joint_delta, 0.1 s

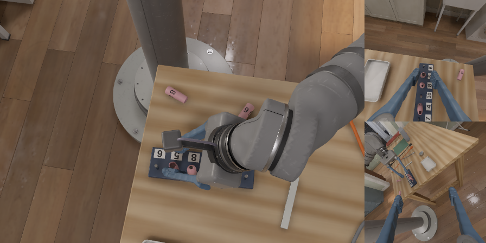R joints 50 64 -39 101 -93 87 -46, 537 -262 224, 18 73 -66, 78 -52 -36, 124. L joints 60 36 -61 98 -116 96 -79, 506 57 101, -12 -54 -83, -97 23 0, 29. Camera 649 101 734, -32 -4 -95, 5 100 -6

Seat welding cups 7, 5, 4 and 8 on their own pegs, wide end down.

R499500501500501499500500 L510485482478498507469500
